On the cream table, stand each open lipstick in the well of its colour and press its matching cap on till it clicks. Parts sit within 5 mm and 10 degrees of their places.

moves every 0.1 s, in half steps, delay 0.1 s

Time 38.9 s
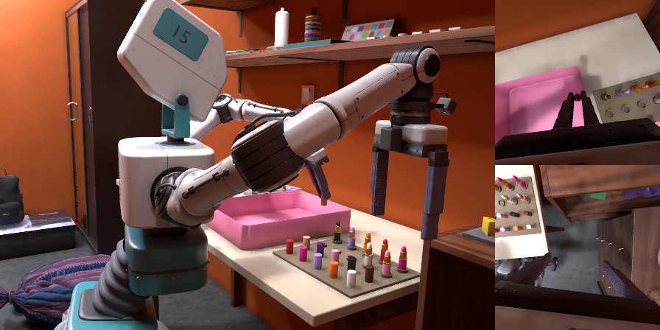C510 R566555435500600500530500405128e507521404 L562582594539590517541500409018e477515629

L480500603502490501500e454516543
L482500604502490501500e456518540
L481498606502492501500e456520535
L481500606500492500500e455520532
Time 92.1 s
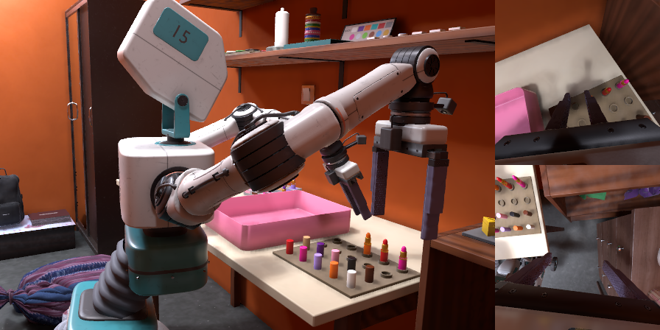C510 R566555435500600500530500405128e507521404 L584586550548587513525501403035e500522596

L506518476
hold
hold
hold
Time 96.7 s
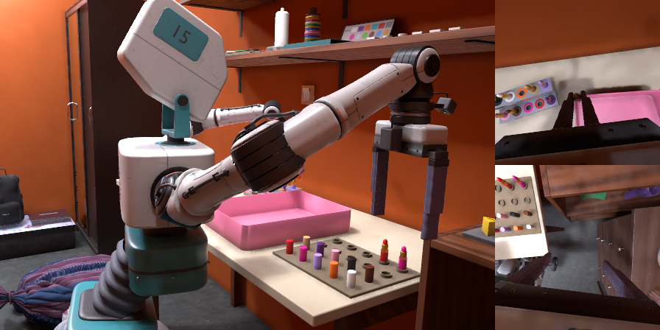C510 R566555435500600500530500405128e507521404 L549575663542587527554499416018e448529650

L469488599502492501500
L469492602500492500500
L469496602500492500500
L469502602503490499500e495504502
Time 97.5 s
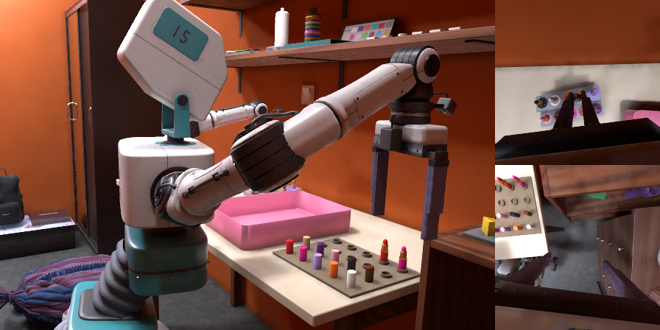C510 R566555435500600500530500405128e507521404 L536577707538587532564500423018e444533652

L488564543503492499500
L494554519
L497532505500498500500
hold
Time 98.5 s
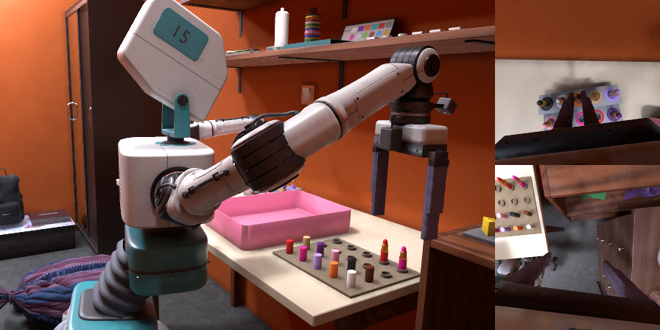C510 R566555435500600500530500405128e507521404 L533590715537587533567500426018e444539654

L500522500e496500500
L500526500
L501524498
L500522500
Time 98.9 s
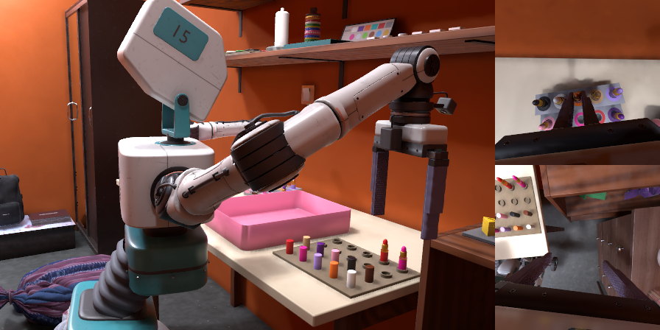C510 R566555435500600500530500405128e507521404 L533595715537587534567500426018e444540654

L500510500
hold
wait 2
L500500500500500500517
hold
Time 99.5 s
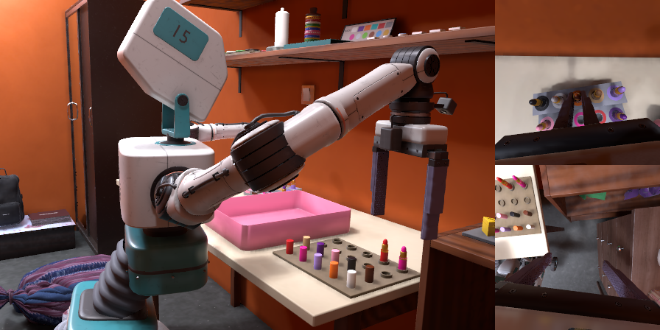C510 R566555435500600500530500405128e507521404 L533597715537587533567500426018e444541654

hold
hold
L500496500
L500476500500504500500
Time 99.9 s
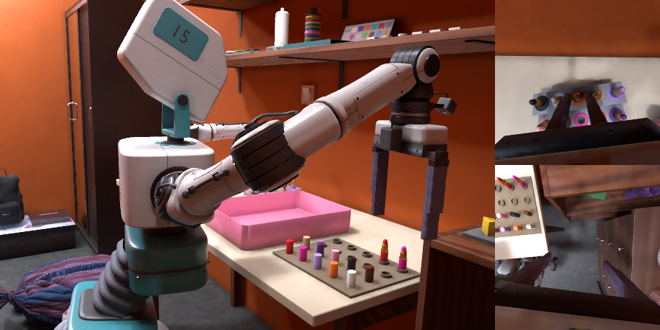C510 R566555435500600500530500405128e507521404 L533597715537587533567500426035e444541654

L502452496500508500500
L506428481502510501500
L513414464501512503500
L520420443499514502500
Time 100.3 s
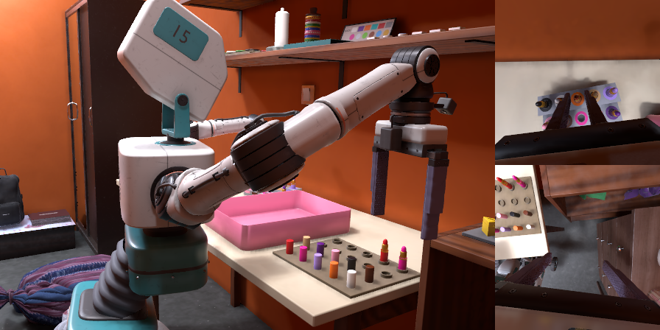C510 R566555435500600500530500405128e507521404 L534587713538587532564500423035e444538654

L523438424499516502500e499468493
L528456411499516502500
L533468402499516502500
L534482400499514502500
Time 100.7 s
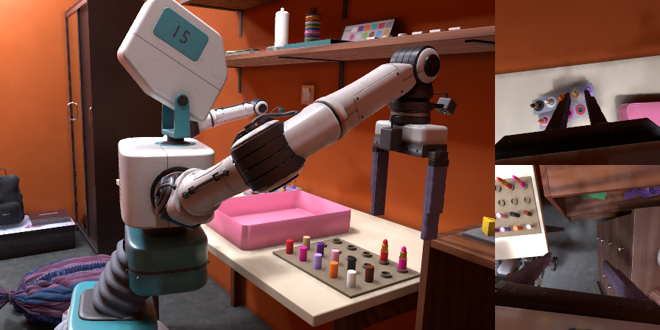C510 R566555435500600500530500405128e507521404 L539573697541587527554501416035e444532652

L532490399499514502500
L532496399499516502500e510486494
L533500397499516502500e514484492
L533504397497516501500e518488492
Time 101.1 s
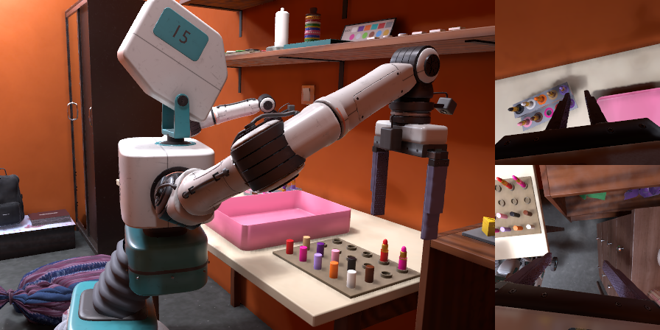C510 R566555435500600500530500405128e507521404 L546570675542588523545502411035e445530651

L535506398497516501500e524490490
L534508400499516502500e529488489
L532510399499516502500e533486486
L533510397499516502500e536486483
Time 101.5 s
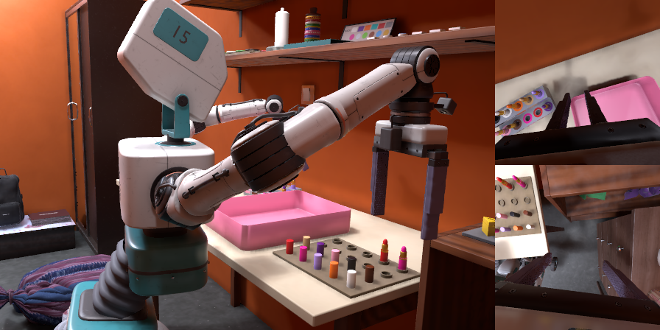C510 R566555435500600500530500405128e507521404 L554571653544588517534502406035e451527649

L533510397499516502500e540486481
L533510397498516499500e542484477
L532510399498514499500
L532508399499514502500
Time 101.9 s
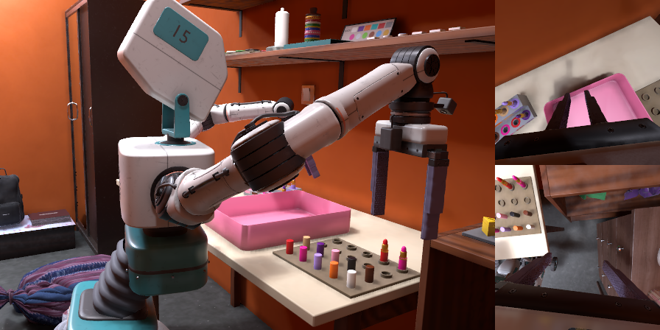C510 R566555435500600500530500405128e507521404 L561573630545589512522502403035e459523644

L534508400499516502500
L534510400499516502500
L532510399499516502500e553488458
L533508397500516500500e550486454
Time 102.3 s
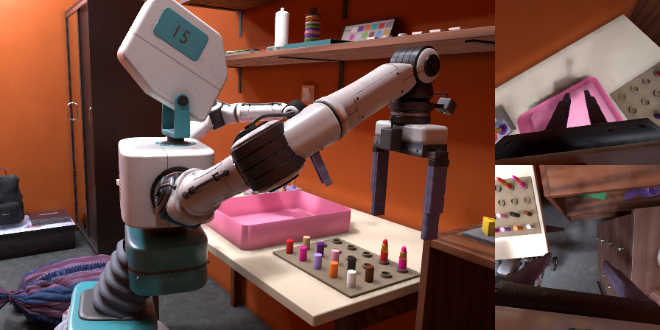C510 R566555435500600500530500405128e507521404 L568575608544589507511502401035e471522637

L533508397498516499500e551492453
L532510399497514501500e551498448
L534510400500514500500e551502444
L532510399500516500500e551504441
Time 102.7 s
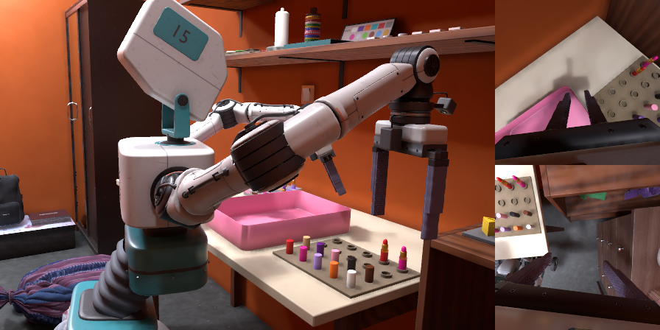C510 R566555435500600500530500405128e507521404 L575577586544590501500501400035e483519626

L532512399499516502500e547506439
L532512399500516500500e547510435
L532516399500516500500e545514431
L534518400498516499500e543518426
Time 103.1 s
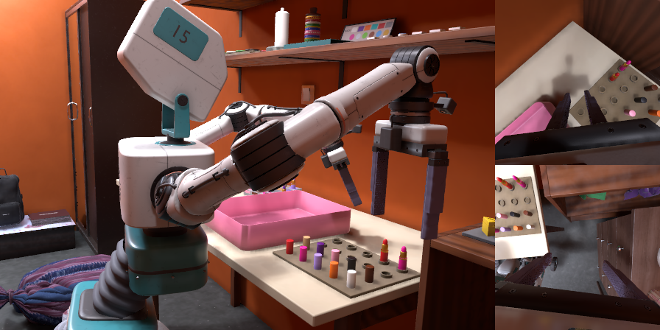C510 R566555435500600500530500405128e507521404 L582580563543590496488501401035e494521612

L534520400497514501500e538524423
L530524403500514500500e535528419
L529530409500514500500e531534419
L523534428498512499500e524532436
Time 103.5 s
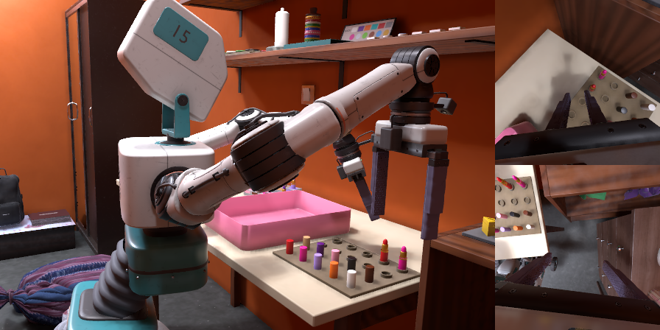C510 R566555435500600500530500405128e507521404 L590585541541591491477501403035e503526594

L517532452498510499500e513526459
L509518475
L502506492
hold
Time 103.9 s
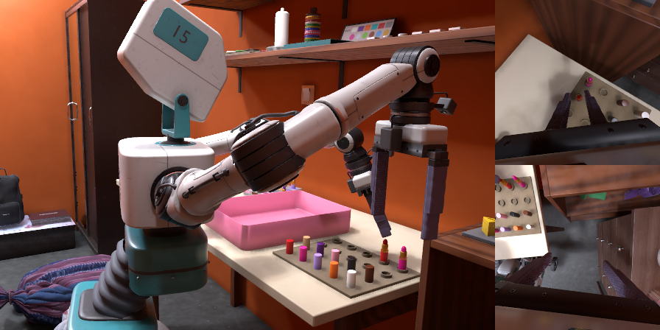C510 R566555435500600500530500405128e507521404 L593591529540591487470500405035e506532583

hold
hold
L500514500
L500532500
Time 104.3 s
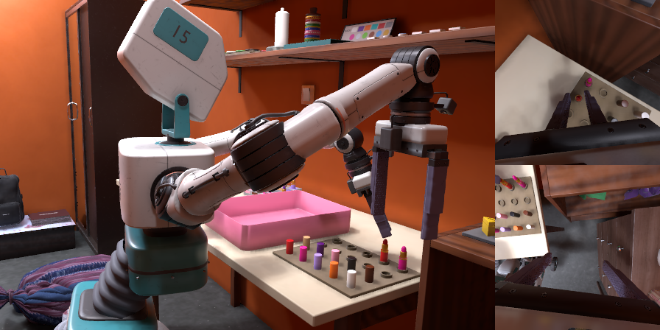C510 R566555435500600500530500405128e507521404 L593591530540591487470500405035e506532583

L500546500
L500552500
L500548500
L500538500
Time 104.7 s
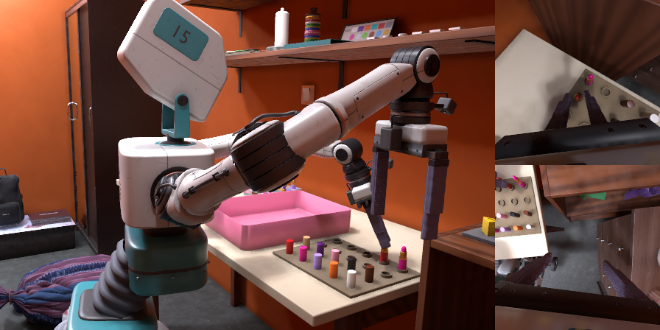C510 R566555435500600500530500405128e507521404 L593600530540591487470500405035e507536585

L500520500
hold
hold
L500498500500500500465
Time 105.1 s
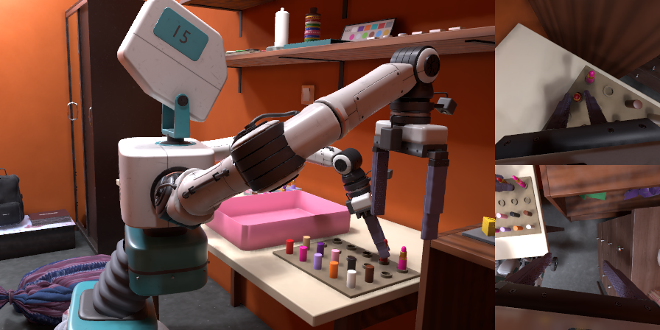C510 R566555435500600500530500405128e507521404 L593605530540591487470500405035e508538585

hold
hold
hold
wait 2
L500496500
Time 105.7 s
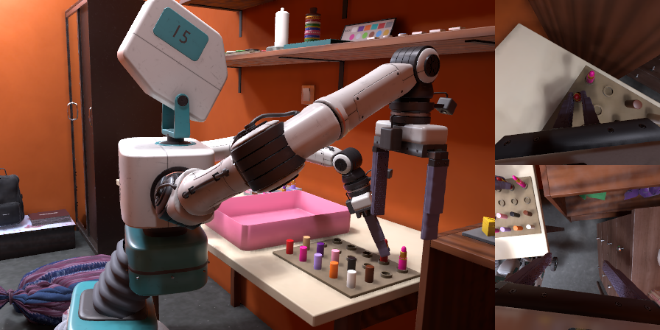C510 R566555435500600500530500405128e507521404 L593605530540591487470500405018e508538585

L500476500500498500500
L497452505500496500500e495470497
L490434526500494500500e488456518
L481428551500494500500e480450546
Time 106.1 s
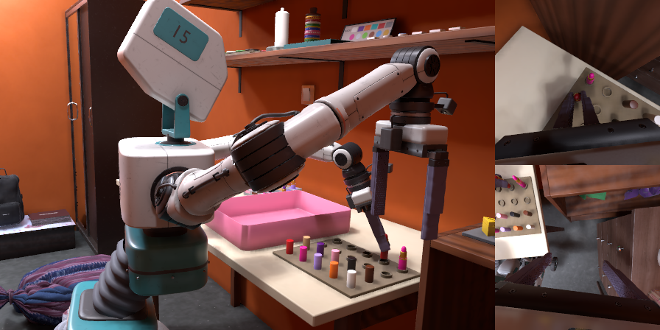C510 R566555435500600500530500405128e507521404 L593600530541591488471500404018e507535585

L473438574500492500500
L466454586499492502500
L464466594499492502500
L465476597502492501500e459478580
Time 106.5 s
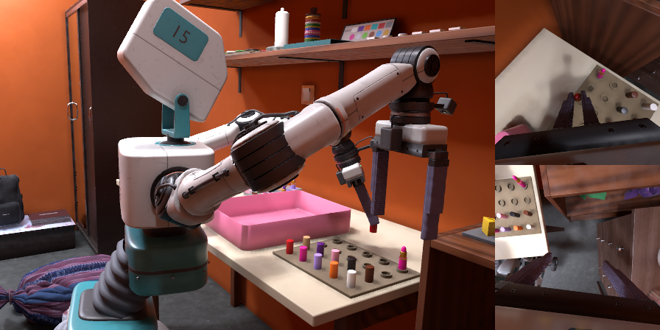C510 R566555435500600500530500405128e507521404 L588586545542590490477500403018e501526599

L464484599502492501500e456482576
L462486598501492503500e452488574
L461490600499492502500e450492571
L462492598499492502500
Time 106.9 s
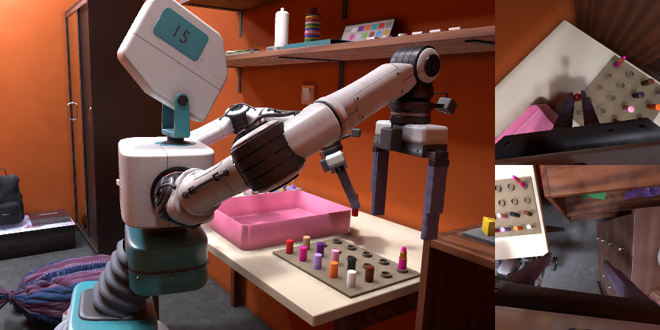C510 R566555435500600500530500405128e507521404 L580582566542590493483500401018e491522617

L464494599502492501500
L464496599502492501500
L463498601502492501500e442508555
L463498601500492500500e440508551
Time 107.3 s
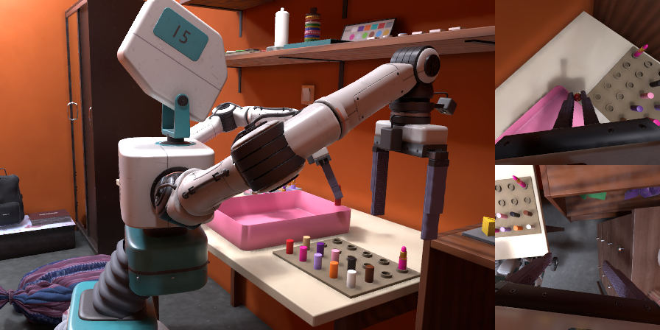C510 R566555435500600500530500405128e507521404 L572580588542590495489500401018e479523632

L462498598499492502500e441510545
L463498601501492503500
L463498601502492501500
L464496599500492500500
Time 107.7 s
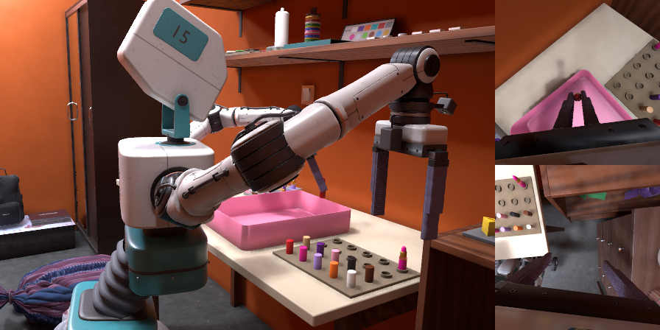C510 R566555435500600500530500405128e507521404 L563580610542591498495500400018e466526642

L462496598500492500500e446514528
L463498601502492501500e448514524
L463496601502492501500e453514520
L464498599502490501500
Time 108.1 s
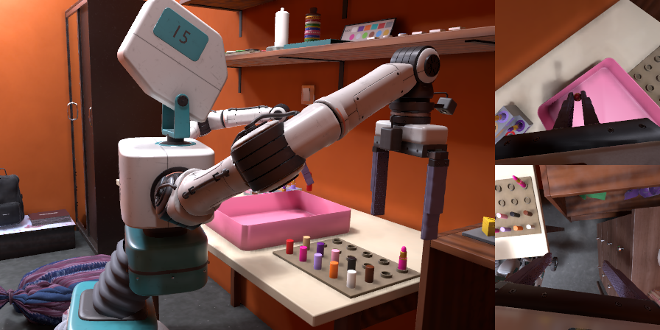C510 R566555435500600500530500405128e507521404 L555579632543590500501500400018e454530649

L464498599500490500500
L462496598500492500500
L461498600500492500500
L463498601502492501500e474508506
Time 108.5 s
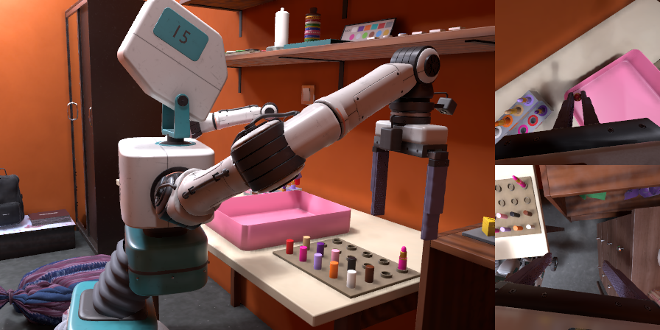C510 R566555435500600500530500405128e507521404 L547578654542591503507499400018e445534652

L464502599502492501500e479506505
L464508599502492501500e482510504
L465520597500490500500e486514504
L465532593500490500500e491516504
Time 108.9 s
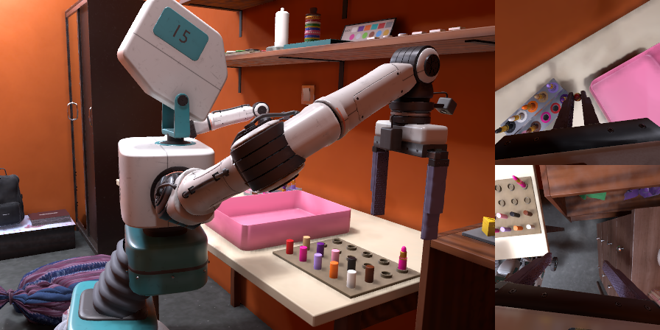C510 R566555435500600500530500405128e506521404 L539579676542591505513500401018e440536654

L469550581503492499500e490520506
L475566566503492499500e490522506
L486568542502492501500
L495556518
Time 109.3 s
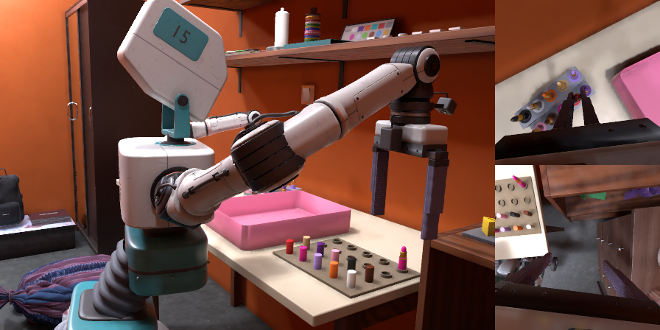C510 R566555435500600500530500405128e507521404 L532590694542591508519500402018e438540655

L498530504500498500500
hold
L500500500
hold
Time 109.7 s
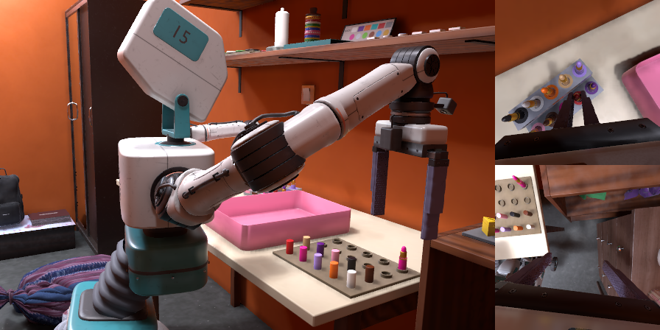C510 R566555435500600500530500405128e507521404 L531597696541591509521500402018e438543655

hold
L500506500
L498514499
L498522499
L500526500
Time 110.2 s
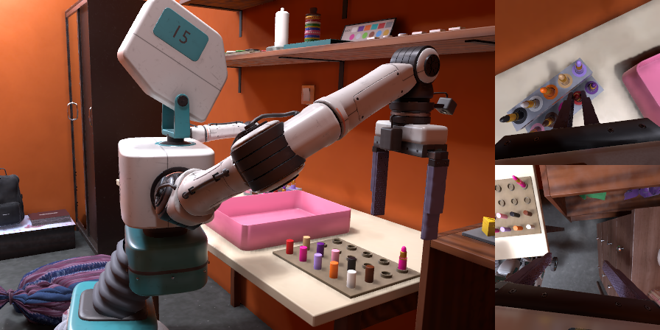C510 R566555435500600500530500405128e507521404 L531599696541591509521500402018e437543655

L501526498
L500522500
L500510500
L500502500
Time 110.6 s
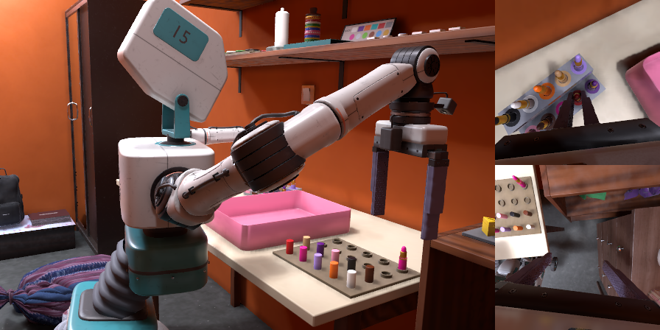C510 R566555435500600500530500405128e507521404 L531604696541591509521500402018e437545655

hold
hold
L500500500500500500510
hold
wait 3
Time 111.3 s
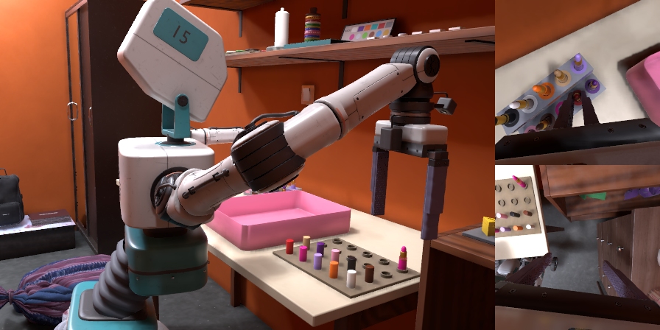C510 R566555435500600500530500405128e507521404 L531605696541591509521500402018e437545655

hold
L500488500
L500464500501502498500
L502438492501506498500
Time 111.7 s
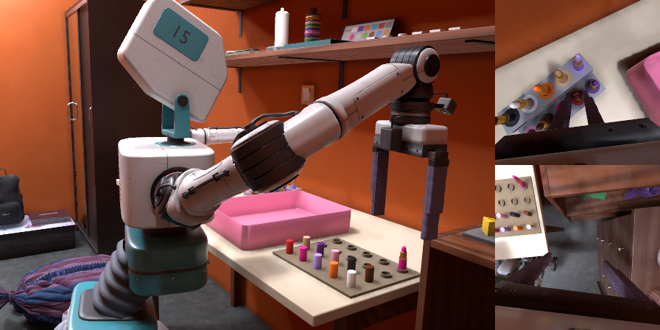C510 R566555435500600500530500405128e507521404 L531604696541591509521500402028e437545655

L508420477499510497500
L518420455499510497507e505472496
L529438431499510497500
L534456414501510498500
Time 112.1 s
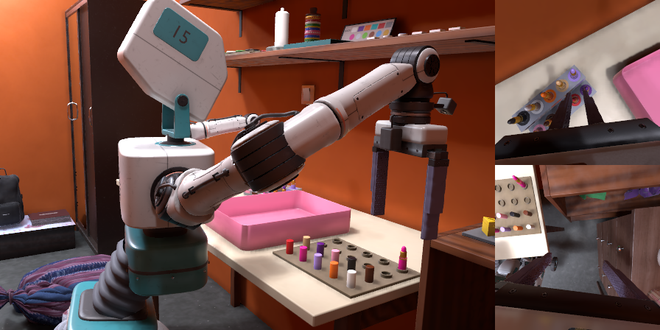C510 R566555435500600500530500405128e507521404 L533588691544590506515500401028e437541655

L536470406500510500500
L538478405499510497500
L539486403497510496500e514486496
L538492402497510496500e519482494
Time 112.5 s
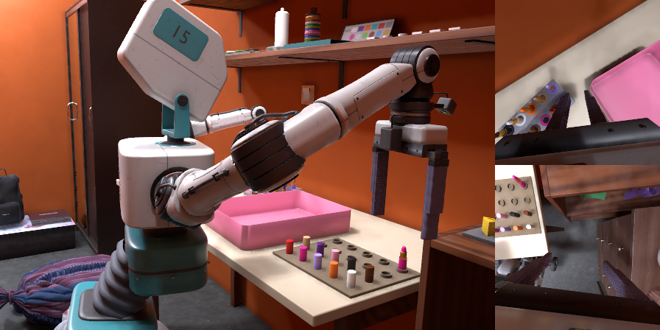C510 R566555435500600500530500405128e507521404 L541580671545589504508500400035e439538654

L538494402499512497500
L539498400499512497500
L540498401499510497500
L538502402498510499500
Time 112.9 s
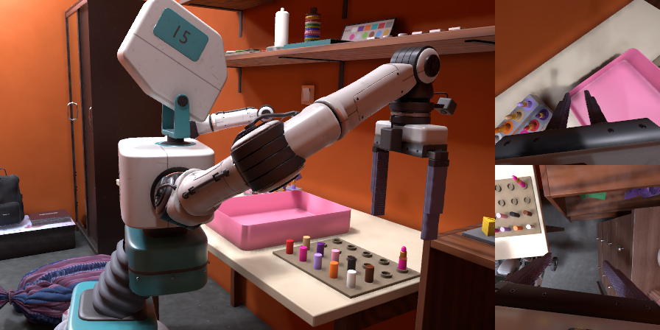C510 R566555435500600500530500405128e507521404 L549579650547588500500500400035e444535653

L538502402497510496500e540480485
L539502403497510496500
L539500403499510497500
L539502400499512497500
